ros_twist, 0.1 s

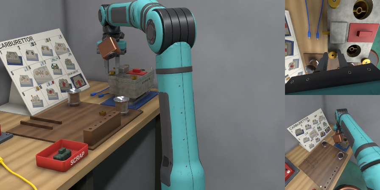R 714 -142 124, 0 0 -100, -68 -73 0, 30. Camera -736 672 539, 80 -53 -30, -55 -83 0

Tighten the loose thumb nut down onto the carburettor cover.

twist: {linear: {x: 0.000, y: -0.004, z: -0.004}, angular: {x: 0.00, y: 0.00, z: -1.95}}
gripper: {position: 0.000}
